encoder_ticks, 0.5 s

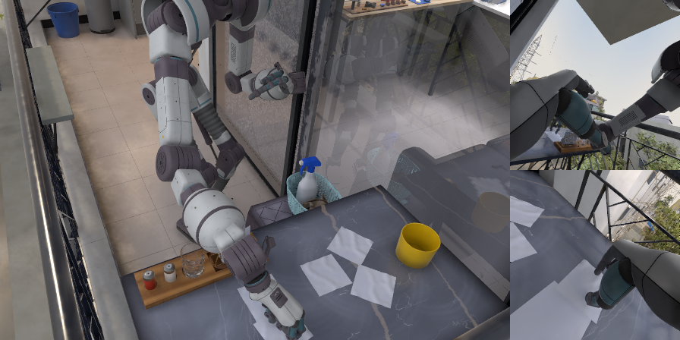R joints 66 33 7 57 36 -66 -19, 864 -640 750, 1 5 -100, 100 -9 0, 30, tips 21 23 153, 22 93 155, 9 54 92. L joints 12 13 -11 137 106 -59 -25, 346 -58 1003, -31 -94 -16, -59 32 -75, 119, tips 21 14 152, 30 -130 154, 6 -130 154. Torso joints 419. Base. Camera 1095 -1163 1767, -42 63 -65, 80 59 5
2798,2426,2128,2692,2457,1299,1832,30,21,23,153,22,93,155,9,54,92,2187,2194,1923,3611,3257,1375,1766,119,21,14,152,30,-130,154,6,-130,154,419,0,0,2048

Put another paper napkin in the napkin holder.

2796,2424,2128,2685,2458,1309,1827,21,21,28,153,22,85,155,9,54,93,2187,2194,1923,3611,3257,1375,1766,119,21,13,152,30,-130,154,6,-130,154,419,0,0,2048
